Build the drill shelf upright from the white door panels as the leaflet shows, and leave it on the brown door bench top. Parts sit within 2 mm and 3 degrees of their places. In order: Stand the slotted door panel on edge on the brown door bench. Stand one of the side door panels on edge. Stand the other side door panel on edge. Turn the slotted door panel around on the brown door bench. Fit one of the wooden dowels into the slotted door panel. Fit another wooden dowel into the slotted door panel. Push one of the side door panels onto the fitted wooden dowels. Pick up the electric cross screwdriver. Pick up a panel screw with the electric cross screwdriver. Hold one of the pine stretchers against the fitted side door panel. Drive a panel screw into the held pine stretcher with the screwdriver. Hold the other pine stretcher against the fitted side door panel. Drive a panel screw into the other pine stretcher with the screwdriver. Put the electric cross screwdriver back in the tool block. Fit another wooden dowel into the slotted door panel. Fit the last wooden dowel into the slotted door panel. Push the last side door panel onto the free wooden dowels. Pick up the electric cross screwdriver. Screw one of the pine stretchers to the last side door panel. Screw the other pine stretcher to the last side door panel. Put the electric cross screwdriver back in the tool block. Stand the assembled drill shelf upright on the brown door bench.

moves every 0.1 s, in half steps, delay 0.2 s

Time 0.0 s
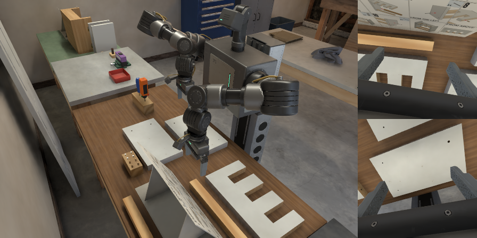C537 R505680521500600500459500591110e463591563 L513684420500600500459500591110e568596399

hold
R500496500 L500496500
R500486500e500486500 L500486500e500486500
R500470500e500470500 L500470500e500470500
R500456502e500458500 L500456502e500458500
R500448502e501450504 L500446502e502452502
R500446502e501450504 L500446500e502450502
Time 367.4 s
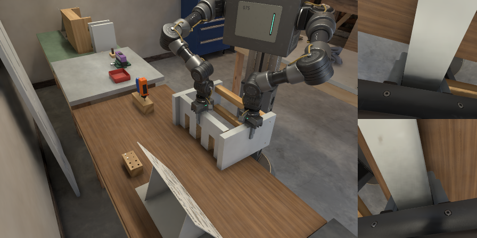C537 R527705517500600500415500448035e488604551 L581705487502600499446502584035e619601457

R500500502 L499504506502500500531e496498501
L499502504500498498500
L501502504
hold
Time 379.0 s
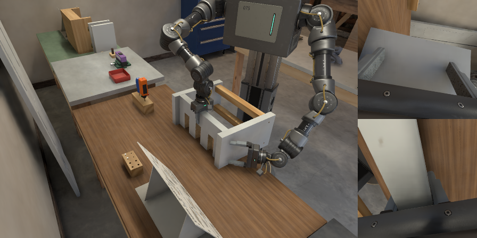C537 R527705517499600501414500449035e488604551 L556713467404503528497400500108e655655482

R518498476 L467498539507508507500
L467496539496508499500
L467496539
L466496537500508502500
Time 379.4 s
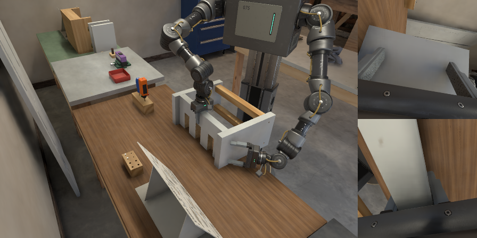C537 R527705517499600501414500449035e488604551 L556713467404501528499400499109e651657485

hold
hold
L466496537498506500500
L466494537489508494500
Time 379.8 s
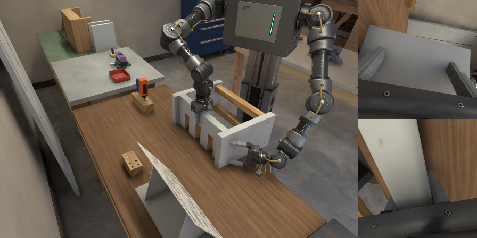C537 R527705517499600501414500449035e488604551 L556713468404501528499400499109e652657484

L467494539482508489500
L465496539491508496500
L463496544507508507500
L463498542517508513500
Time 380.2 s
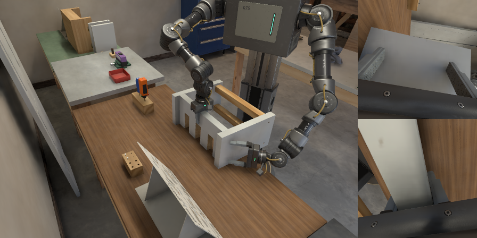C537 R527705517499600501414500449035e488604551 L556713467404505527496400503108e655655482

L464498537516508511500
L466498537507508507500
L465496539496508499500
L466496537486508492500
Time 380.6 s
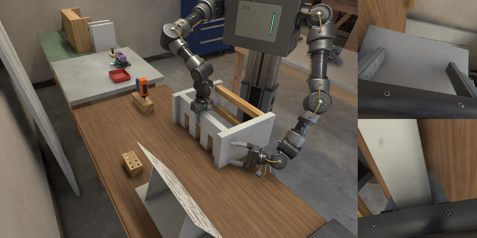C537 R527705517499600501414500449035e488604551 L556713467404499528500400497108e651657485

L466494537484508491500
L465496541493508497500
L463496544508508509500
L463496542517508513500
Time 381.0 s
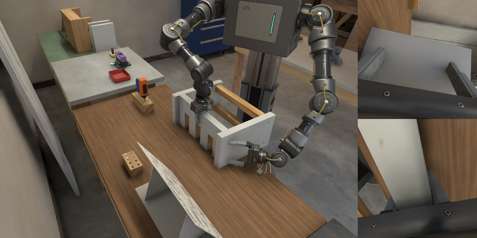C537 R527705517499600501414500449035e488604551 L556713467404505528495400503108e655655482

L466498537516508511500
L466498537507508507500
L465496539496508499500
hold
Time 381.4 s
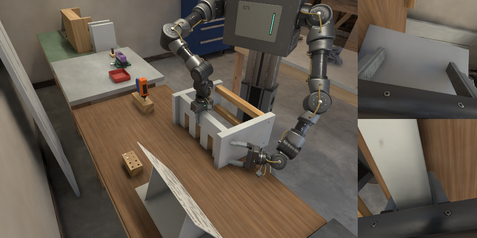C537 R527705517500600501414500449035e488604551 L556713467404499528500400497108e650657485

L466496537501506504500
hold
hold
R518498478 L470496534
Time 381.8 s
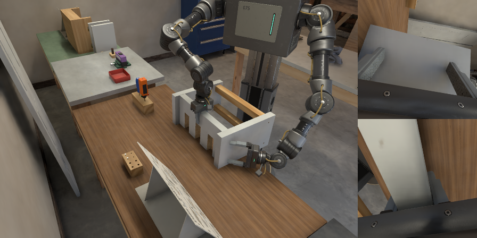C537 R527705517500600501414500449035e488604551 L556713468404501528499400499109e652657484

R517500481 L471496532
R513500483 L477498527
R510502488 L484500521
R507502493 L490502514
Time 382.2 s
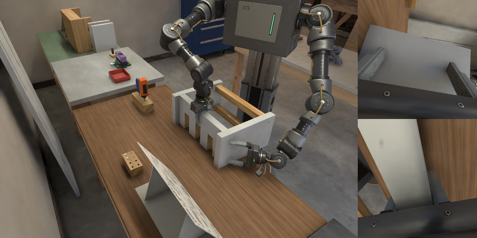C537 R527705517499600501414500449035e488604551 L556713468404501528499400499109e652657484

R504504497498496498540 L497502505
R502504500498496498540 L506504491
R498504502498496500540 L514502477
R496500503500498500536 L520498464
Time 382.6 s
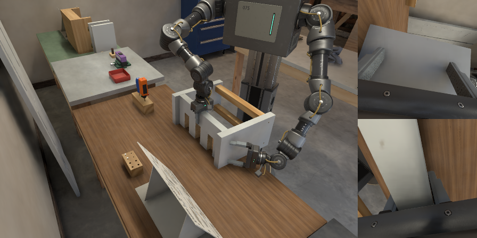C537 R527706517500600500414500449045e488604551 L556714468405501530499400499110e651657484

R498500502500500500500 L519496462
L516496468
R500498500 L510496480
R500486500 L504498489
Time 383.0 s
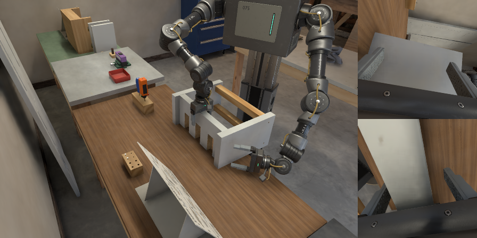C537 R527706518500600500414500448088e488604551 L560714461405500531500400499110e647656483

R500470500
R502446500498500498500e484458503
R502428500495500497500e477448508
R502414498488500492500e462438524
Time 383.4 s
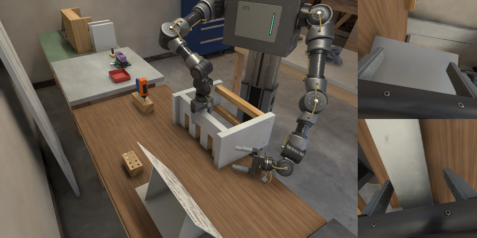C537 R527702517500600500414500448088e487603551 L560713459405500531500400499110e644655483

R502412498481500487500
R503412495474500482500
R505416493470500481500
R505428493472500481500
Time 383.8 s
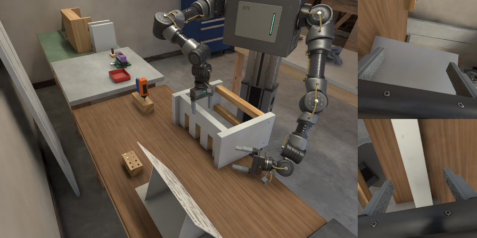C537 R527685517506599490415500448088e480592556 L561713459405500531500400499110e645655483

R505436493474500482500
R503452495479500486500
R501468496486500490500
R502484498
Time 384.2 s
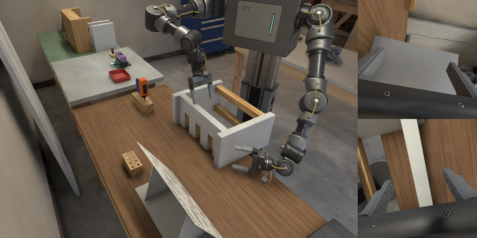C537 R528671516518594471415500448088e470586569 L560713459405500531500400499110e645655483

hold
hold
hold
hold
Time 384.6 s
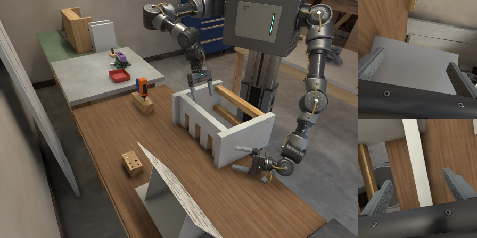C537 R528668515520592467414500448088e467586574 L560713459405500531500400499110e645655483

hold
hold
R500502500
hold
R500502500
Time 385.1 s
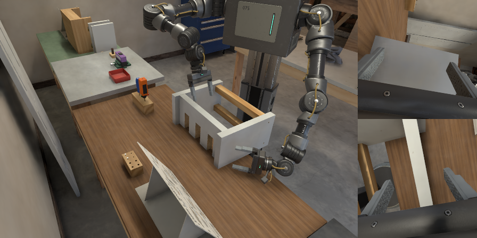C537 R528668515520592467414500448088e467586574 L560713459405500531500400499110e645655483

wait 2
R500500500
R496496503498496500500 L500496500496502501500
R489490506498490502500 L498490502490506502500
R474478515497480505500 L499478504482514503500
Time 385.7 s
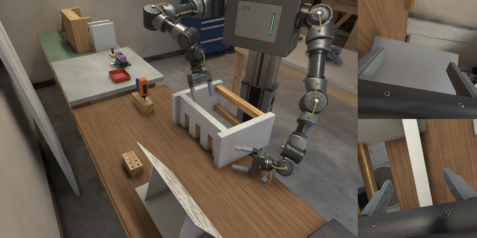C537 R528668515520592467415500448088e467586574 L560713459405500531500400499110e645655483

R460468524495470507500 L496464509472520505500
R447456534491460508500e470460567 L496452509463526507500
R438448540492452510500 L496446511457532508500
R431444544490448512500 L496442511453536509500
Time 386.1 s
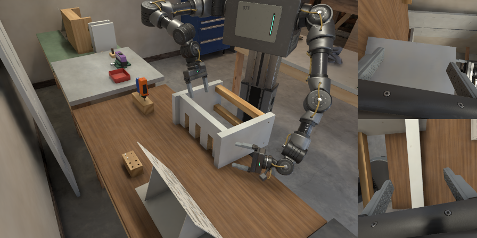C537 R522663519522592468424496435088e464583579 L560708460409503540504401514110e646652479

R429444546490446512500 L494442511451536509500
R429442544490446512500 L496444509451536509500
R431440544492446512500 L497444507451536509500
R429442544492444512500 L497442507453536509500
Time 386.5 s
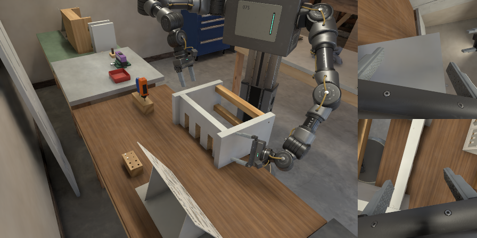C537 R509652528526592470453485413088e458575596 L559697462420513558517411543110e648639468

R429442544490444512500 L497442507453536509500
R432446541490448510500 L497444507451536509500
R440452538492454510500e504466544 L495444505451536509500
R453462529496464509500 L494446503453536509500
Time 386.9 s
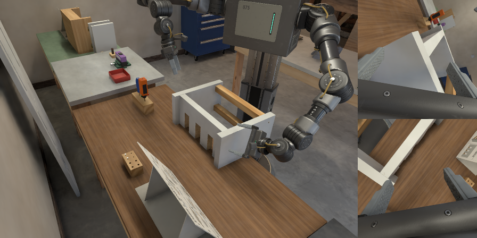C537 R495640537529592474490476403088e457568611 L558686463434529569536431563110e645621457

R465472521497474507500 L496448501453536509500
R480484512499484504500 L498454500451536509492e467398486
R493494505 L496464501450536507500e470412493
R498498502500498500500 L494476503450536507489e470422502
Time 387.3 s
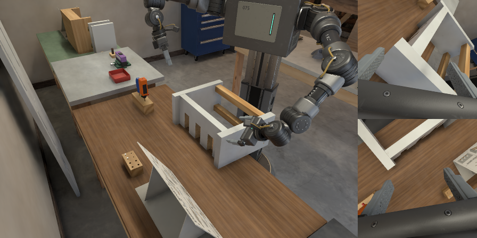C537 R486633542530593478514473405088e457563619 L557675464449549570557458571110e639600451

L496490501453536509500e466438504
L496500499453536509494e471454506
L493502497451536509500e477464506
L493504497451534509493e483470505
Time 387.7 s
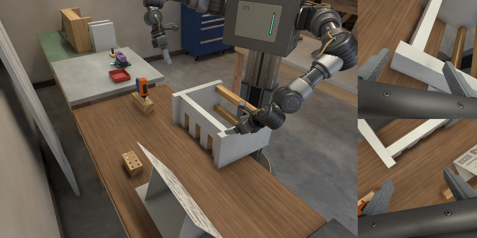C537 R485633543531593479516473405088e457562619 L557671464461568562576486564089e634584450

L493504497451534509500e487476505
L493504497452536507496e486484503
L493504497452536507500
L491502498455538509500e481480508
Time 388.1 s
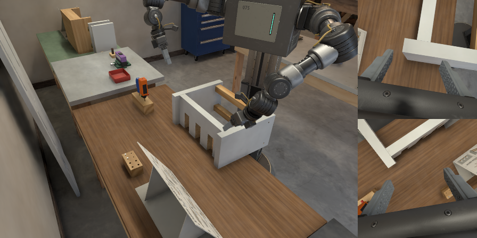C537 R485633543530593479516473405088e457562619 L555672464468584544589511544077e630578451

L491500498461542507500e479488508
L490498500468546504500
L488494502476550502500e466484513
L489494506480556500500e458488516
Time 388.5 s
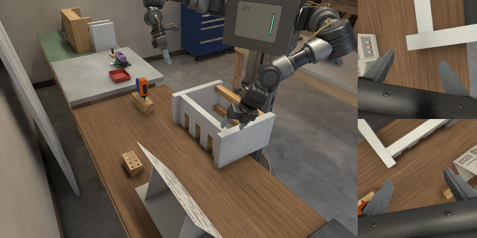C537 R485633543530593479516473405088e458563619 L553673463473593526596525513077e627575453

L489492506483558497500e455486519
L489492504483558497500e457488518
L489492504485558497500e452486523
L489492506485558497500e455488523
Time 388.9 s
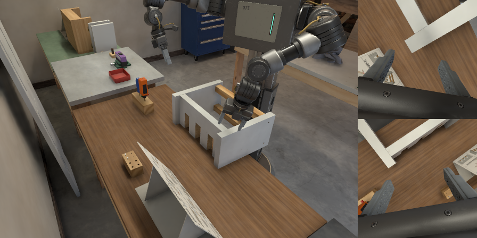C537 R485633543530593479516473405088e457562619 L551671464481596522594524477077e619572456

L487492505483558497500e454490525
L487492505483558497500e456484527
L486490503485558497500e462490524
L489492504485558497500e464492523
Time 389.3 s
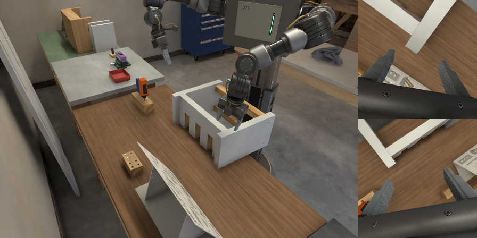C537 R485633543530593479516473405088e457562619 L549670465492598516574517435077e610569460

L486492503485558497500e466496523
L488492502485554497500e466490525
L488492502487548498500e472490522
L490494502489538498500e484494513
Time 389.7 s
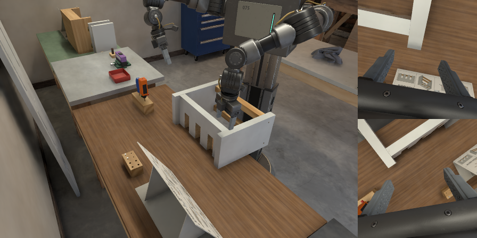C537 R485633543530593479516473405088e457562619 L546668465499600508542508410077e602568465

L494496501492528500500e487502508
L498498500496516499500
hold
hold
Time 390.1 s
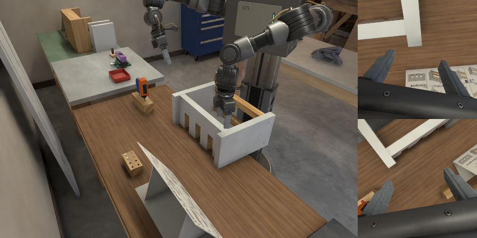C537 R485633543530593479516473405088e458562619 L544667466501600501519501402077e598567469

hold
B500500499
B502500493
B507500481
L498500500 B512500467
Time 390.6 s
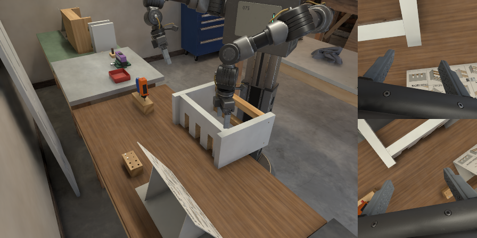C537 R485633543530593479515473405088e457562619 L544667466501600501517501401077e598566469

R494502501 L494502501 B516499454
L492502501 B519499442
B522499435
R499500504 B525498430
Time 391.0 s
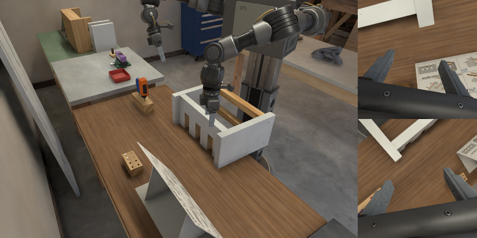C537 R477633553528593475505473404088e457562629 L527667470501600501506501400077e584566467

L500498502 B526498425
B526498425
B526498425
B524498431
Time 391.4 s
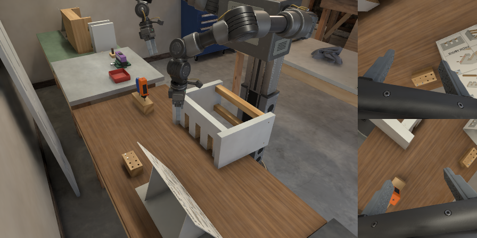C537 R463633575522593470484473405088e461562653 L494667483501600501485501401077e551566469

B522498437
B519499447
L504498497 B514499459
B510499471
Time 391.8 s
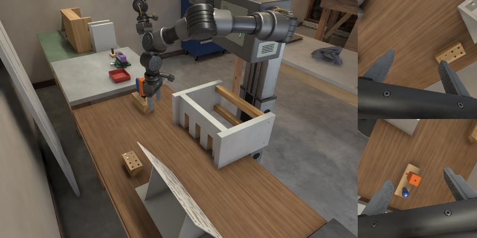C537 R455633598516593466465473410088e470562676 L467667502502600500465501406077e518566477

R505498495 B506499485
R503498493 L505500495 B502499493
B500499489
B500499476
